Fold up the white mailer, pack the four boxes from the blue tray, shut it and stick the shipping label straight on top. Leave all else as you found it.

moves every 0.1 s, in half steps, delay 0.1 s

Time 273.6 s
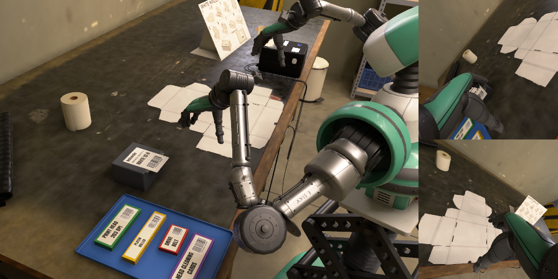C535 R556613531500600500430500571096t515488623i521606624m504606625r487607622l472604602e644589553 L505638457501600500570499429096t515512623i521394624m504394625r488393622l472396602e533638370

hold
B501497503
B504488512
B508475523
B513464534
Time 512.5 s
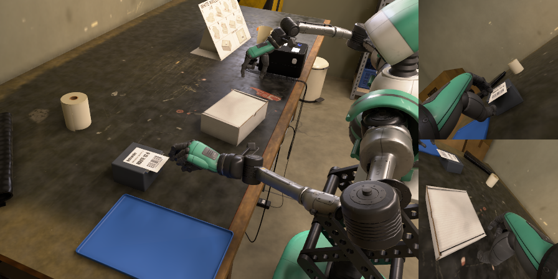C535 R551647568492600499401491488037t515510624i515583625m506543574r490540566l479539560e659613596 L488662448435571527566571473029t515475624i524431625m507431625r490460566l478461560e579613360

hold
hold
hold
hold
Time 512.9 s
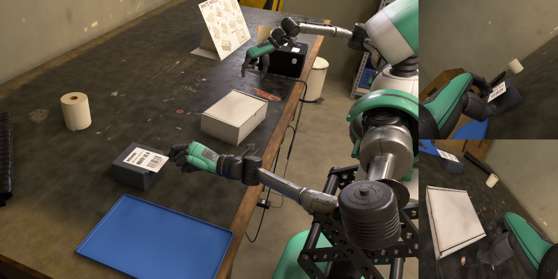C535 R551647568491600499401491488037t515510624i515583625m506543574r490540566l479539560e659613596 L488662448435571527566571473029t515475624i524431625m507431625r490460566l478461560e578614361

R500502500 L500500500
hold
hold
hold
L481514510
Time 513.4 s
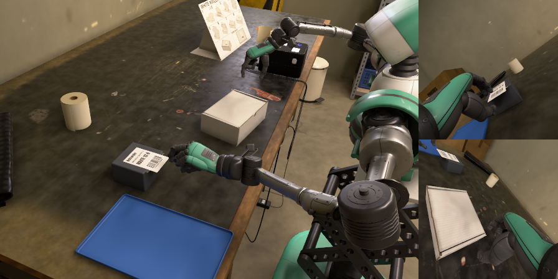C535 R551647568491600499401491488037t515510624i515583625m506543574r490540566l479539560e659613596 L488662448435571527566571473029t515475624i524431625m507431625r490460566l478461560e578614361

L461524519
L455522521
L460512518
L465504515
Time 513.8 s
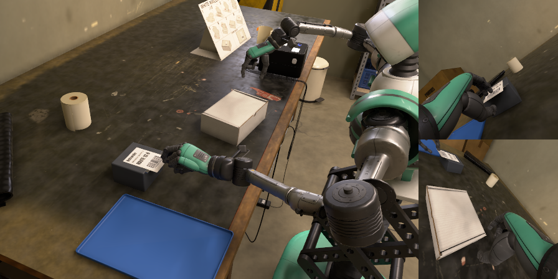C535 R551647568491600499401491488037t515510624i515583625m506543574r490540566l479539560e659613596 L483665450435571527566571473029t515475624i524431625m507431625r490460566l478461560e571617364

L470500513
L482500508
hold
hold
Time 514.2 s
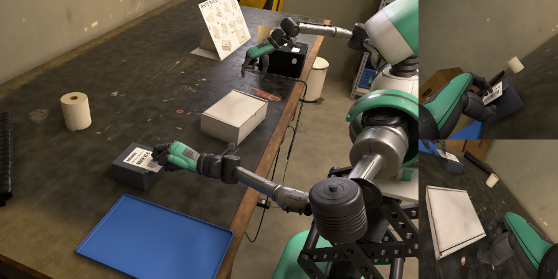C535 R551647568491600499401491488037t515510624i515583625m506543574r490540566l479539560e659613596 L475666454435571527566571473029t515475624i524431625m507431625r490460566l478461560e567619368

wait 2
Lt500498500i500503500m500502500
Lt500496500i500505500m500505500
Lt500496500i500506500
Lt500496500i500506500m500505500
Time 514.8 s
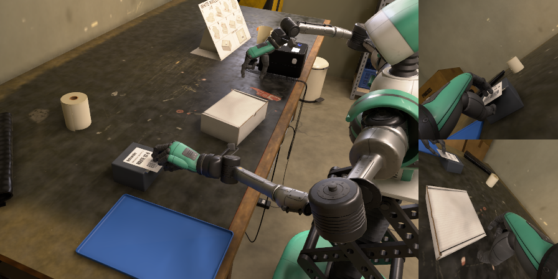C535 R551647568491600499401491488037t515510624i515583625m506543574r490540566l479539560e659613596 L475666454435571527566571473024t515472624i524435626m507434625r490460566l478461560e567619368

Lt500496500i500506500m500505500
Li500506500m500505500
Lt500496500i500506500m500505500
Lt500496500i500506500m500505500
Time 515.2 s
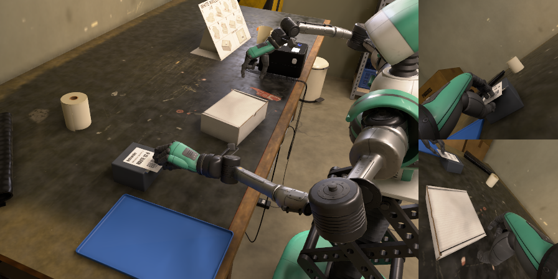C535 R551647568491600499401491488037t515510624i515583625m506543574r490540566l479539560e659613596 L475666454435571527566571473014t515469624i524441626m507439625r490460566l478461560e567619368

Lt500496500i500506500m500505500
Lt500496500i499502499m500505500
Lt500501500i499501499m500505500
Lt500496499i499504499m499501499
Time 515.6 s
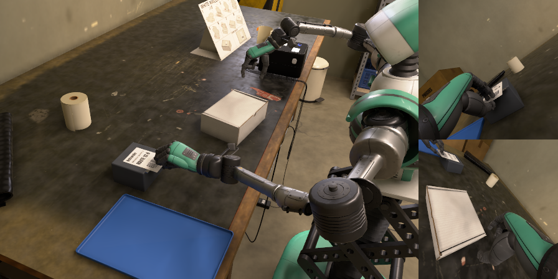C535 R551647568491600499401491488037t515510624i515583625m506543574r490540566l479539560e659613596 L475666454434571527565571473006t515466625i524446626m507445626r490460566l478461560e567619368

Lt500492498i499506499m499503498r500500498l501500499
Lr500500497l501500497
Lt501491497i499506498m500504498
L501498499r500500497l500500497
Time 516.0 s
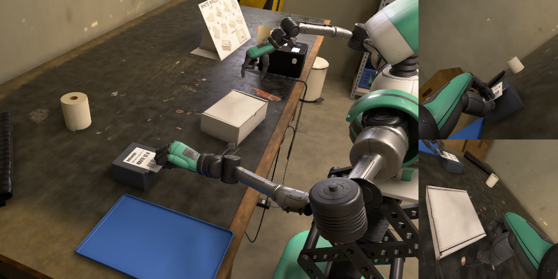C535 R551647568491600499401491488037t515510624i515583625m506543574r490540566l479539560e659613596 L475666454434571527565571473004t515466625i524448626m506445625r490460564l479461558e567619368

L505492497t501490497r500500497
L512484495t500490497i498507497l500500498
L519476493i497508497m499504498r500499497l501499498
L529462491i497510496m499505498l501499498
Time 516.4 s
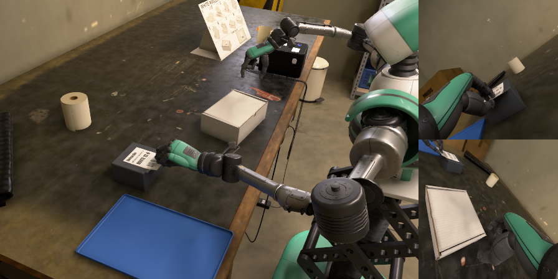C535 R551648569492600499401491488037t515510624i515583625m506543574r490540566l479539560e659613596 L476664453435571527566571473000t516462624i524448626m506446625r490460561l479460555e568618367

L533448487t501492497i498508497r500499497l500499498
L539438484
L543428482i499505498r500499498l500499498
L551424479
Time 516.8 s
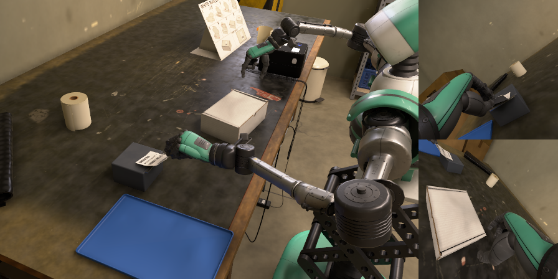C535 R551647568491600499401491488037t515510624i515583625m506543574r490540566l479539560e659613596 L484653450435571527566571474000t515461623i523452625m506448624r490459558l478459553e575614362

L554426478e565480472
L536452487r500499499
L514482496
hold
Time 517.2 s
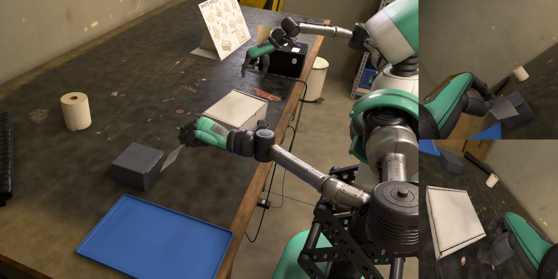C535 R552647568491600499401491488037t515510624i515583625m506543574r490540566l479539560e659613596 L493640446434571527565571473000t515461623i524452625m506448624r490458556l478458551e587610357

hold
hold
hold
L501498499
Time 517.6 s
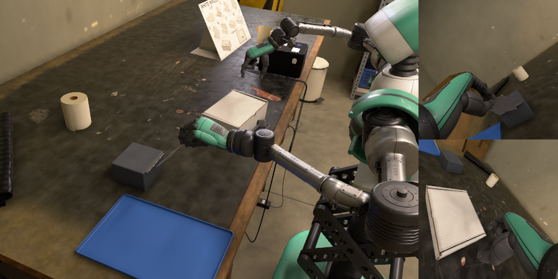C535 R551647568491600499401491488037t515510624i515583625m506543574r490540566l479539560e659613596 L492640446435571527566571473000t515461623i524452625m506448624r490458556l478458551e587610357

hold
L500498500
L500498500
hold
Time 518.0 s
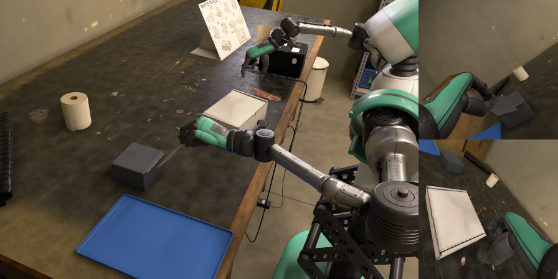C535 R551647568491600499401491488037t515510624i515583625m506543574r490540566l479539560e659613596 L493640446435571527566571473000t515461623i524452625m506448624r490458556l478458551e587610357

Li498505498m500502500
Rt504502501i500504500m500500501
Rt528516499i502519497m499499515r500500505l500499501
Rt550540487i506538489m497529545r498510535l499500514
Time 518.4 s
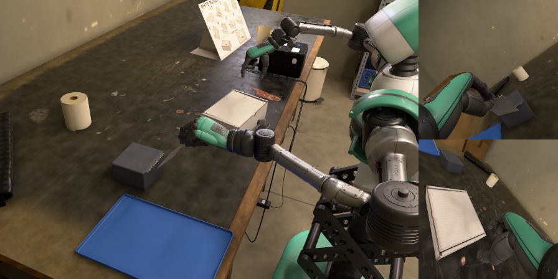C535 R551647568491600499401491488038t518512625i515585625m506543575r490540566l479539560e659613596 L493640446435571527566571473000t515461623i523452625m506448625r490458556l478458551e587610357

Rt549562469i508547479m497581544r494552554l492520539
Rt521570456i508535481m499601513r493596530l482563537
Rt490557461i506518487m501576486r495588500l481577513
Rt484532477i504509492m501532482l485558489
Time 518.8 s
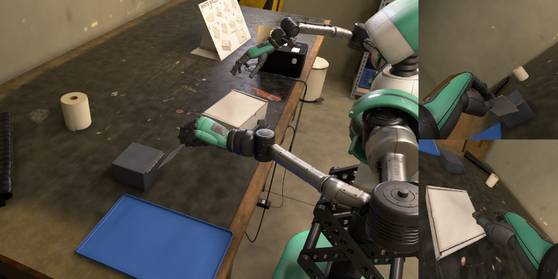C535 R551647568491600499401491488036t574582589i524635605m503631619r483612620l466578605e659613596 L493640446435571527566571473000t515461623i523452625m506448625r490458556l478458551e587610357

Rt493510493i501501499m500507494l495523486
Rt497493506i494479516m499480512r500497502l498504496
Rt493478513i490446527m499433515r502456516l503479511
Rt481465512i493421520m501404483r505413497l513440508
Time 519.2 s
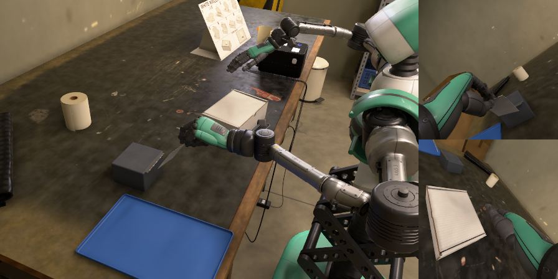C535 R551647568491600499401491488018t559598580i522627612m504634617r483634608l458616591e659613596 L493640446435571527566571473000t515461623i523452625m506448625r490458556l478458551e587610357

Rt470457501i498431506m503424457r507414460l518428481
Rt471466495i501461497m502465457r505451446l514447461
Rt482478494i500486497m501493480l510481466
Rt491489495m500498493
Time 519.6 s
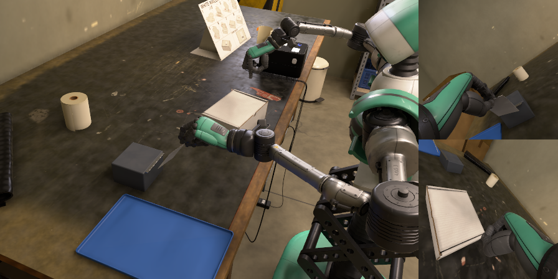C535 R551647568491600499401491488000t530551586i517550625m506544580r490540572l476539571e659613596 L493640446435571527566571473000t515461623i523452625m506448625r490458556l478458551e587610357

Rt494497496i500498499m500500495l501500494
R496502499500496497500t497499498l500500496 L510490519
R491502498498490496500t498499499 L526472552503502500500
R487504499498486493500t499499499i500499500 L537462579504502498500
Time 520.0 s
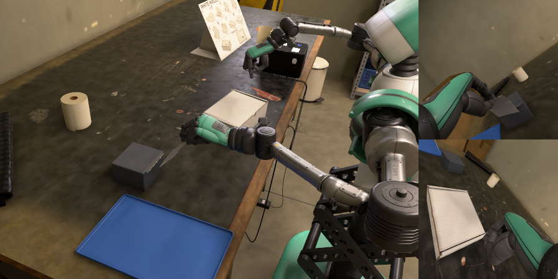C535 R551648568493600498401493486000t522545581i517548624m506544574r490540566l478539561e659613596 L494639449435571527566571474000t515461623i523452625m506448625r490458556l478458551e587610357

R486506501497484492500i500498500 L542462588
R486506498495484493500i500499500 L542470591503502497500
R487504497495484493500i500501500 L544482592504502498500
R486502498497482492500e470496495 L545490594504502498500
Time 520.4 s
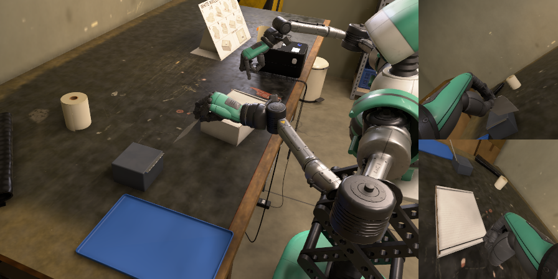C535 R548649568499600495403497474000t521544581i517547624m506544574r490540566l478538560e653613595 L503631468436571530566570474000t515461623i523452625m506448625r490458556l478458551e574612363

R486504498498482493500e473494495 L545498594504502498500
R486504498497484495500i500502501 L544500595
R486504498495484493500i500502501 L544500595504502498500e423522595
R487504499497484492500 L545502594504502498500e432522600
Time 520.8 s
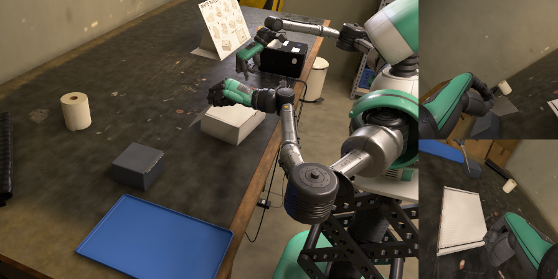C535 R545650567505600493407502462000t521544580i518546624m506544574r490540566l478538560e647613594 L513631489437571532567570475000t515461623i523452625m506448625r490458556l478458551e556618378

R487504497497484492500 L545502594504502498500t500492498i498506498e441520608
R487506497497484492500 L545502594e450518613
R486506498497484495500 L544500592504502498500e463514614
R487506497497484495500 L543506587t501491497i499507497m500504498e474516608
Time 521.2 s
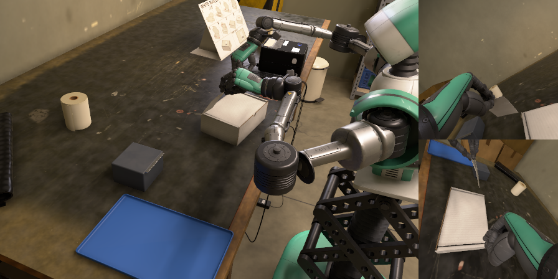C535 R543651567512599491413506451000t521544580i518548625m506544574r490540566l478538560e639613591 L523631509439571535567570476000t514462624i523452625m506448625r490458556l478458551e543623401

R487504497497484492500 L540508581504502498500e485514599
R487504497497482492500 L536512574e493512590
R487504497497482492500 L532514569503502500500e501512581
R487506497498484493500 L531516565504502498500e506514575
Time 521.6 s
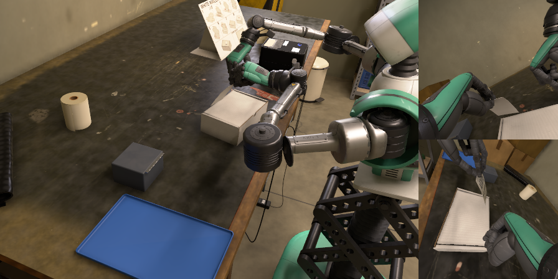C535 R540652566518598490419509442000t521544580i518548625m506544574r490540566l478538560e632614588 L530633524440571537568570477000t514462624i524453625m506448625r490458556l478458551e539625423

R486504498498484493500 L532518563e509512572
R490504499497488495500 L526514549
L511506523
R501498499500498500500 L503500505
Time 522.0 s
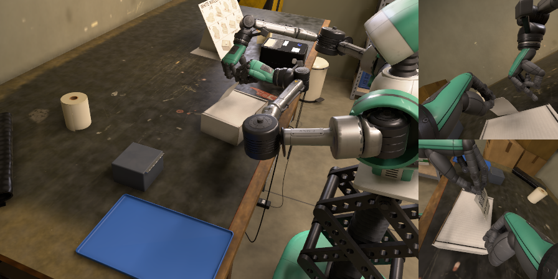C535 R538653566524597490427511432000t521544580i518548625m506544574r490540566l478538560e624614583 L537637538441571538568570478000t514462624i524453625m506448625r490458556l478458551e541628438

L501498499
hold
R500500500
hold
L500500500
Lt502490497
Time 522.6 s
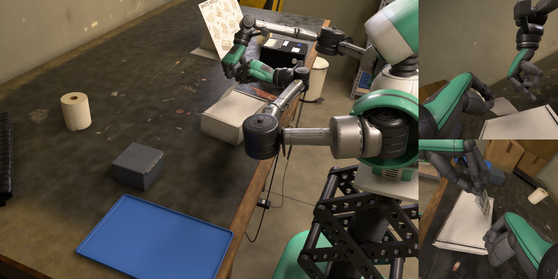C535 R538653566524597490428511432000t521544580i518548625m506544574r490540566l478538560e623614583 L537637538441571539568570478000t514462624i524453624m506448625r490458556l478458551e541628438

hold
hold
L503506500507494495500
L506510500512488492500
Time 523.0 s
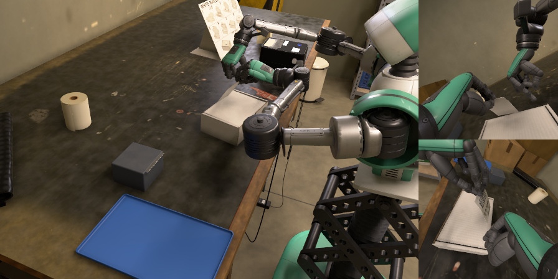C535 R538653566524597490428511432000t521544580i518548625m506544574r490540566l478538560e623614583 L537637538441570539569570479000t515462624i524453625m506448625r490458556l478458551e541628438

hold
hold
hold
hold
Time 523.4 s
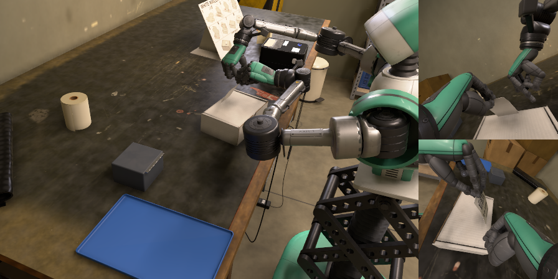C535 R538653566524597490428511432000t521544580i518548625m506544574r490540566l478538560e623614583 L537638538441570539572568485000t515462624i524453625m506448625r490458556l478458551e542631440

hold
R503500503 L501506499
R502502504 L501512499
R497502497 L501518499
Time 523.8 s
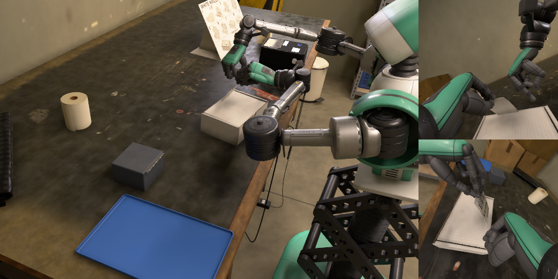C535 R538653566524597490428511432000t521544580i518548625m506544574r490540566l478538560e624614583 L537639538441570539572568485000t515462624i524453625m506448625r490458556l478458551e542631440

R489504485 L501520499
R478506470 L505522497
R471510458 L512522492
R464514447 L522528485e503510497
